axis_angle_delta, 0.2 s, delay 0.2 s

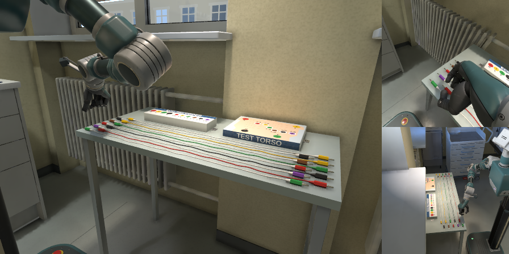R 298 3 97, -16 35 -92, 91 42 0, 9, tips 17 30 107, 18 65 108, 6 43 75, -10 40 66, -21 39 60. Base. Camera -287 -780 338, 82 47 -32, 49 -87 1

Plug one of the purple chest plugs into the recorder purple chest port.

position: 1.8 1.2 -2.2; gripper: 1.0; thumb: 0.0 0.0 0.0; index: 0.0 0.0 0.0; middle: 0.0 0.0 -0.1; ring: 0.0 0.1 0.0; little: 0.0 0.0 0.0
base: 0.0 0.0 0.0
